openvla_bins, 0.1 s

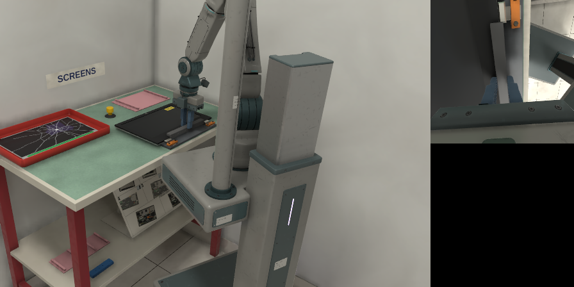R -107 -73 1518, -9 89 44, 81 33 -49, 19. Base. Camera 669, 8 -89 -45

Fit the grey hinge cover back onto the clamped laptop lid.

127 128 128 128 128 128 0 128 128 128
